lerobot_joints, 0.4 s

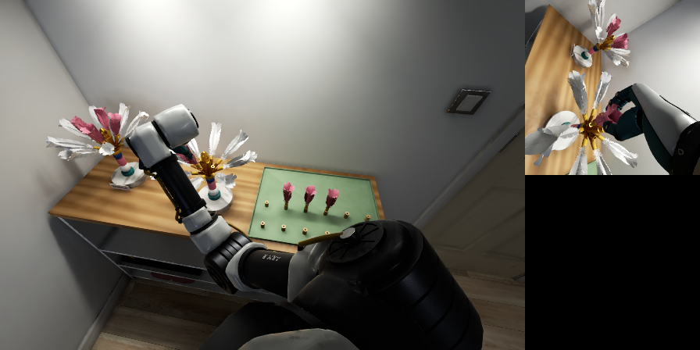R joints 35 -5 101 -18 -91 -19, 573 -262 1118, 12 -36 -93, 99 10 9, 18, tips 16 29 124, 24 63 125, 6 62 125, -10 43 56, -22 42 51. Torso joints 448. Base. Head -46 46. Camera 49 -61 1552, 48 -50 -72, -72 -70 0
{"j1.pos": 35.4, "j2.pos": -5.1, "j3.pos": 101.0, "j4.pos": -18.1, "j5.pos": -90.7, "j6.pos": -18.8, "grip.pos": 19, "thumb_x.pos": 15.7, "thumb_y.pos": 29.3, "thumb_z.pos": 124.2, "index_x.pos": 23.9, "index_y.pos": 62.6, "index_z.pos": 125.3, "middle_x.pos": 6.4, "middle_y.pos": 62.4, "middle_z.pos": 124.7, "ring_x.pos": -10.3, "ring_y.pos": 43.2, "ring_z.pos": 55.9, "little_x.pos": -22.1, "little_y.pos": 41.8, "little_z.pos": 50.8, "t1.pos": 447.8, "forward.pos": 0.0, "left.pos": 0.0, "turn_left.pos": 0.0, "pan.pos": -45.7, "tilt.pos": 45.9}

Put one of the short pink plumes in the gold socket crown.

{"j1.pos": 34.5, "j2.pos": -4.5, "j3.pos": 100.6, "j4.pos": -17.4, "j5.pos": -89.5, "j6.pos": -18.4, "grip.pos": 4, "thumb_x.pos": 16.7, "thumb_y.pos": 43.3, "thumb_z.pos": 120.2, "index_x.pos": 22.7, "index_y.pos": 54.2, "index_z.pos": 122.7, "middle_x.pos": 6.4, "middle_y.pos": 59.4, "middle_z.pos": 123.7, "ring_x.pos": -10.7, "ring_y.pos": 42.6, "ring_z.pos": 55.7, "little_x.pos": -21.5, "little_y.pos": 41.3, "little_z.pos": 51.0, "t1.pos": 447.8, "forward.pos": -0.1, "left.pos": 0.2, "turn_left.pos": 0.0, "pan.pos": -45.7, "tilt.pos": 45.9}
